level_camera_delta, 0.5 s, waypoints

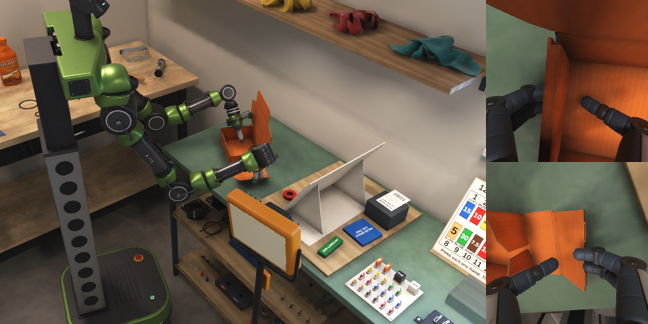R 106 1264 1655, -2 95 32, 23 31 -92, 26, tips 0 -20 129, 12 17 130, -12 29 134. L 47 1307 1974, 22 96 17, 25 11 -96, 36, tips 0 27 130, 12 -26 130, -12 -26 131. Base. Camera 1315, 3 59 81, 100 -5 0

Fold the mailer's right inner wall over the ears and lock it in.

R503501488507500502502t500496500i500506501m500491496 L499510500501500501512t500513505i500499500m500500500 B500500501
